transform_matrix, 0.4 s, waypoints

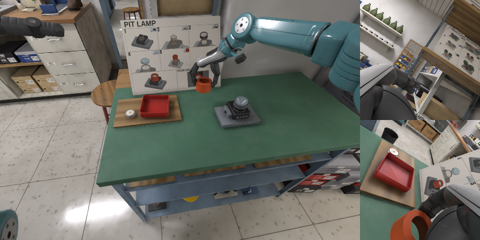R 678 -250 104, -1 -1 -100, 57 82 -1, 53, tips 15 13 124, 21 81 125, 4 80 125. L 514 103 402, 43 -90 -7, -86 -40 -31, 96, tips 15 12 123, 21 -106 124, 4 -106 125. Base. Camera 201 -21 454, 65 -18 -73, -27 -96 0
right matrix: -0.820 0.572 -0.008 0.678 0.572 0.820 -0.007 -0.250 0.003 -0.010 -1.000 0.104; gripper: 0.053; thumb: 0.015 0.013 0.124; index: 0.021 0.081 0.125; middle: 0.004 0.080 0.125
left matrix: -0.254 -0.864 0.435 0.514 -0.192 -0.396 -0.898 0.103 0.948 -0.312 -0.065 0.402; gripper: 0.096; thumb: 0.015 0.012 0.123; index: 0.021 -0.106 0.124; middle: 0.004 -0.106 0.125
base: 0.000 0.000 0.000

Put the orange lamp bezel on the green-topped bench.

right matrix: -0.506 0.862 0.000 0.681 0.862 0.506 -0.005 -0.246 -0.004 -0.002 -1.000 0.040; gripper: 0.037; thumb: 0.017 0.033 0.121; index: 0.021 0.067 0.123; middle: 0.005 0.073 0.124
